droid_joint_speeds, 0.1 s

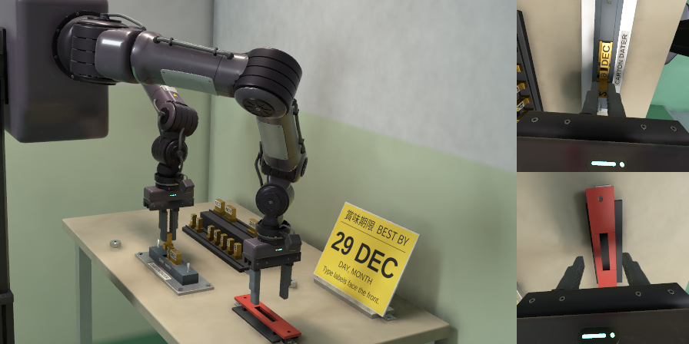R joints 85 53 -125 101 -52 -10 -134, 407 -277 913, 0 1 -100, -100 1 0, 58. L joints 83 26 -121 110 -60 -17 80, 342 86 934, 0 0 -100, -100 1 0, 12. Torso joints 903. Base. Camera -332 -1431 1513, 50 83 -24, 86 -51 5

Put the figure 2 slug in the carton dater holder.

[0.00, 0.01, 0.00, 0.00, 0.00, 0.00, -0.01, 0.47, -0.04, -0.02, -0.02, -0.05, 0.03, -0.02, -0.03, 1.00, 0.000, 0.000, 0.000, 0.00]
